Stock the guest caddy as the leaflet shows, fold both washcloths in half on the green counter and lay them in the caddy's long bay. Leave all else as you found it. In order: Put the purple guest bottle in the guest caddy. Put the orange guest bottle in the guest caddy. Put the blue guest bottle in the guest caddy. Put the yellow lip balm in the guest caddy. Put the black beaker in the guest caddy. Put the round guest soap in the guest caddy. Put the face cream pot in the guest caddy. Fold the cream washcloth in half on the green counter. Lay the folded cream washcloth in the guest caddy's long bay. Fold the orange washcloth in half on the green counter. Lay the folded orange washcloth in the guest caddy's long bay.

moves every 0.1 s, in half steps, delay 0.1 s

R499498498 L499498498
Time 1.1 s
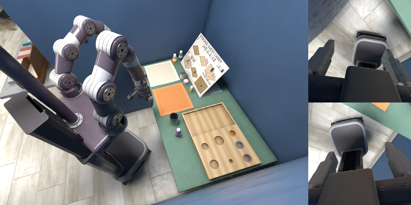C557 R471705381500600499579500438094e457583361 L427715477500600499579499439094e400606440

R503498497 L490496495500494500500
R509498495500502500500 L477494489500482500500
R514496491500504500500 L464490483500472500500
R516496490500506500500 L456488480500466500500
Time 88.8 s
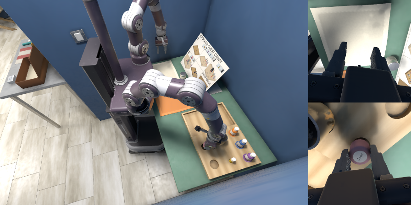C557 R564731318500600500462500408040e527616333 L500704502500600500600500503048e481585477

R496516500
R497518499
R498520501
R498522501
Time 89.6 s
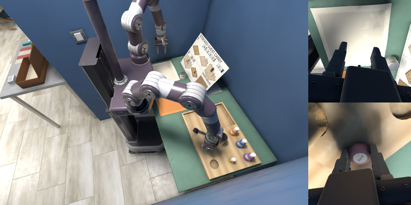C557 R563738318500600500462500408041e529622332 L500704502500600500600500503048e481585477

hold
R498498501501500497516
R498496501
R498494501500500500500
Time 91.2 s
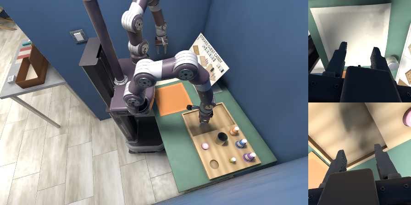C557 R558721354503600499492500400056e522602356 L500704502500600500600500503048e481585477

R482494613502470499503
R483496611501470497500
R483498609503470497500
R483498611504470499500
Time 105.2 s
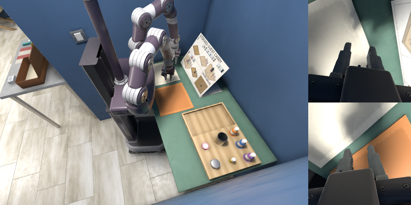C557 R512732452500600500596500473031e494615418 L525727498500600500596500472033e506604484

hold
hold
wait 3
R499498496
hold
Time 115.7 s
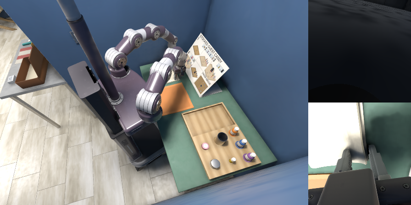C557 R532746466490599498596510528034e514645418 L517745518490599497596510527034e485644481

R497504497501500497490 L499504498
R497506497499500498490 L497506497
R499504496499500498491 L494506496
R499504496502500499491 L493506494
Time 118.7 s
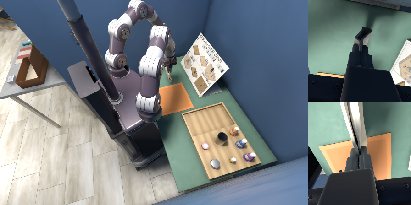C557 R513711452501600502597499524007e499603404 L500709505500600501597500524005e469602468

R482490400498508501500 L496486403498508501500
R485496401498508501500 L499494404498508501500
R486496399498508501500 L498496403498508501500
R484496399498508501500 L498494403499508498500
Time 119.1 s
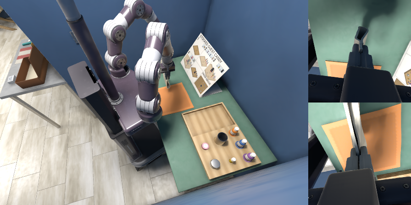C557 R509708432500600502598499519007e496593392 L499706486500600501598500519005e467594457

R486496403498508501500 L499494404499508498500
R487498419 L498496420498506501500
R490498440497504499500 L499498441498504501500
R495498468 L501498468
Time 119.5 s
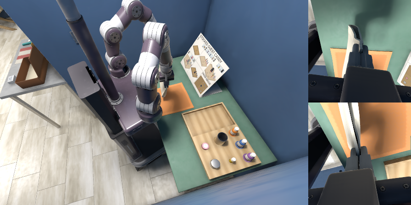C557 R506707413500600502599500515007e495588381 L499705467500600501599500514005e466591447

R498498488
hold
hold
hold
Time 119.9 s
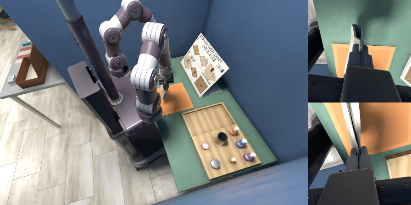C557 R505707408500600501599499514007e494587379 L499705463500600500599500514005e466590445

hold
L500498500
hold
hold
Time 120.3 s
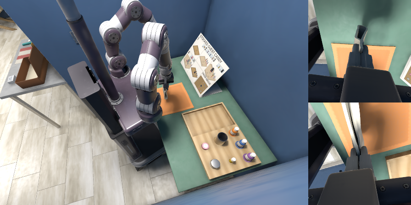C557 R505707409500600501599500514007e494587379 L499705463500600500599500514005e466590445

hold
hold
hold
B501500496
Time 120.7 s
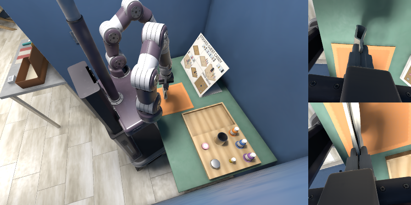C557 R506707409500600501599500514007e494587379 L499705463500600500599500514005e466590445

B502500488
B504500477
B506500465
B508501454
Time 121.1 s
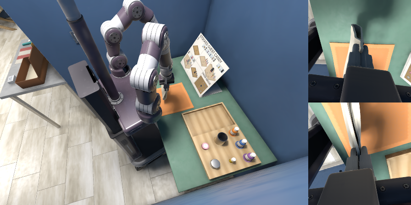C557 R507707407501600501599499510007e495587378 L502705461500600500599500510005e469590444

B510501445
B512500436
B513500429
B513500425
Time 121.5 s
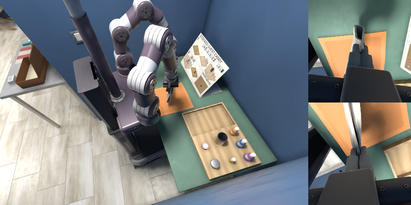C557 R513707401501600501600499497007e498587373 L516705455500600500600500497005e482590442

B513500422
B514500420
B515500419
B514500420
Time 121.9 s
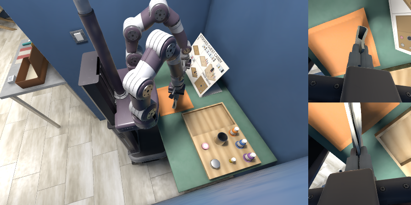C557 R522707386501600500596500472007e500587363 L538705438500600500596500472005e501590435

B513500423
B512500429
B512501435
B510501443
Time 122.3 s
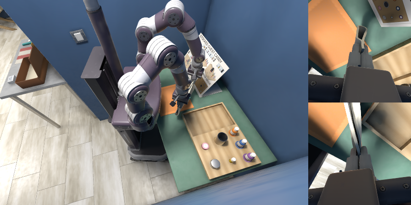C557 R527707371501600500587500451007e500587354 L555705418500600500587500451005e517590423

B509500452
B507500462
B505500473
B502500483
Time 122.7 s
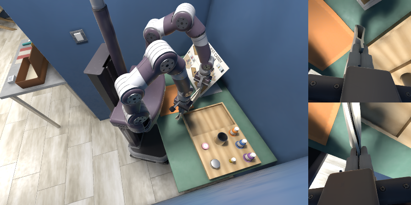C557 R528707361501600500579500439007e499587348 L562705404500600500579500439005e526590414

hold
hold
hold
hold
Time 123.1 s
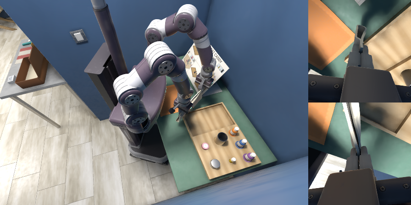C557 R528707359501600500577499437007e499587347 L563705401500600500577500437005e527590412

hold
hold
hold
hold
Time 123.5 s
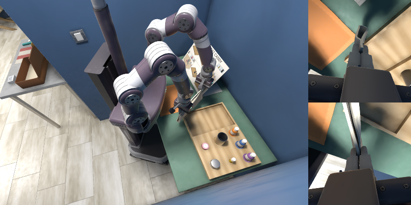C557 R528707359501600500577500437007e499587347 L563705401500600500577500437005e527590413

hold
hold
hold
hold
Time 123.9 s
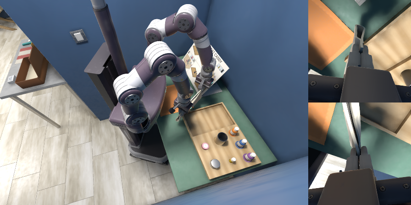C557 R528707359501600500577499437007e499587347 L563705401500600500577500437005e527590413

hold
hold
hold
hold
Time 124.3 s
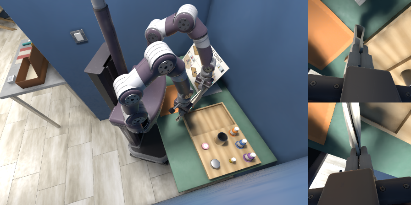C557 R528707359501600500577499437007e499587347 L563705401500600500577500437005e527590413

hold
hold
hold
hold
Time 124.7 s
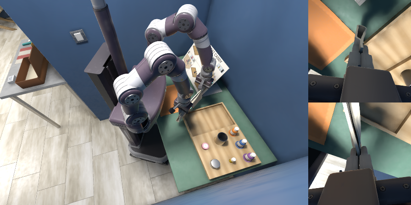C557 R528707359501600500577499437007e499587347 L563705401500600500577500437005e527590413

hold
hold
hold
hold
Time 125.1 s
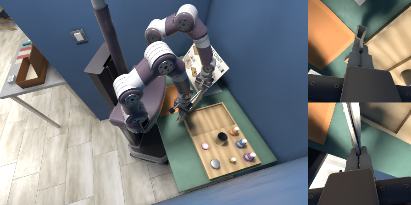C557 R528707359501600500577499437007e499587347 L563705401500600500577500437005e527590413

hold
hold
R506500511500510500500 L520500497500510500500
R514504520500522500500 L544504492500522500500
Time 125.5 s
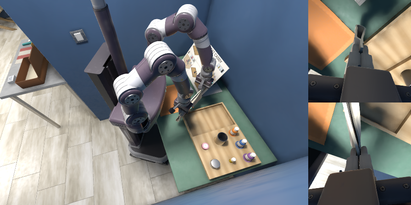C557 R528707359501600500577499437007e499587347 L563705401500600500577500437005e527590413

R521506528500530500500 L560506490500528500500
R524506531500532500500 L564506489500530500500
R526504535500532500500 L565506487499532498500
R526504535500532500500 L561506486501534497500
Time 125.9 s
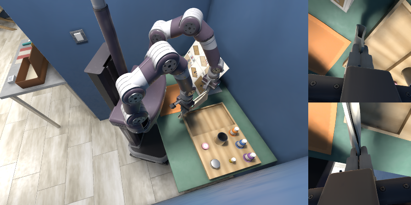C557 R532708364501600500564499423007e502589351 L575706399499600500565501424005e535594411

R528504536500532500500 L560504484501534497500
R530506536502532499500 L558504483499532498500
R533506537502534499500 L560506482499532498500
R531508533502532499500 L554510480499530498500
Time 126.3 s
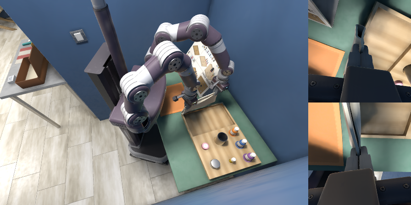C557 R539709372501600499545499411007e506592355 L588708395499600500544500410005e543600409

R528524511500524500500 L544524469499524498500
R524542485500516500500 L533540458501516497500
R519550459 L523548447
R516550445 L516550441499502498500
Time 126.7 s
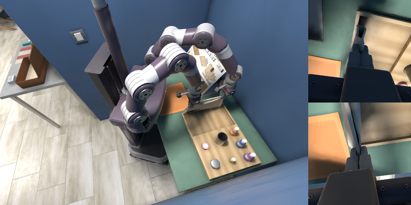C557 R545715375500600499528499404007e512598358 L598713389499600500528501404005e550609405

R514550439 L514550439
R514552439 L515550441
R515552441 L513550444
R513552442 L512552446
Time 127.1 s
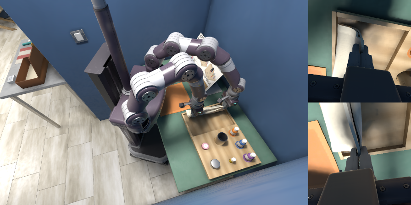C557 R549726364500600500527500404007e520605354 L602724377500600501527501404005e554621397

R511550449 L511550453
R509546456 L509546460
R507540468 L505538468
R504534475 L504532475
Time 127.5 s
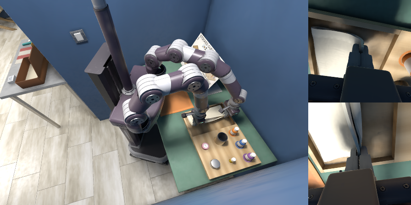C557 R552736353500600500527500404007e527614348 L605735367500600501527501404005e557634391

R501520485 L501518487
hold
L498498501
hold
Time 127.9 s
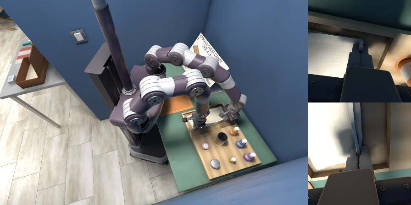C557 R553741350500600500528500404007e530618346 L606740364500600500527500404005e557640389

hold
hold
R499496498502500499534 L499496498500500500535
R499494496 L499494496
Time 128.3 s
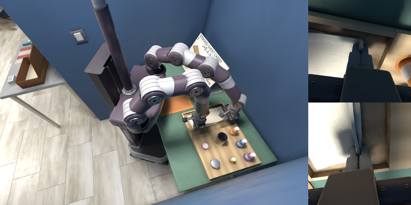C557 R553741350501600500528500404009e529618346 L606740364500600500527500404005e557640389

R500490494 L500490494
R500486494 L500486494
R500472494 L500472494
R500458494 L500456496
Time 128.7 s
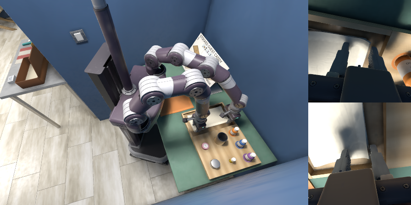C557 R553739349501600501528500404041e529616345 L606738362500600500527500404040e557639389

R499440496 L499438496
R496432500 L494432502
R488454509498490501500 L478450521500494500500
R482482520498480501500 L456478544500488500500
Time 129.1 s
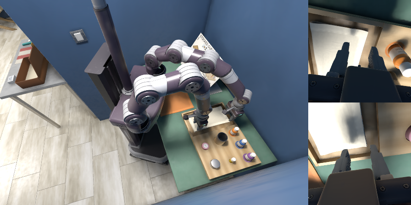C557 R553727348501600501528500404041e524607343 L606725362500600500528500404040e555631389

R476498526500472500500 L438492563500480500500
R474500527500468500500 L426494576501474502500
R473502525500466500500 L420494583501470502500
R475502524500466500500 L418494584501466502500
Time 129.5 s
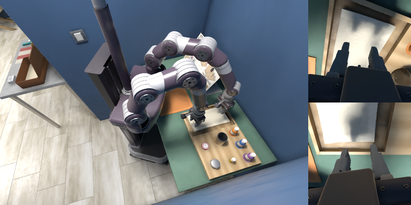C557 R548726353501600500547500412041e521604346 L593724376500600500542500409040e550617395

R476500522500464500500 L419496581501462502500
R476500522500464500496 L421498576501462502496
R478502521500466500500 L425500575500462500500
R478502521500466500500 L428500571500462500500
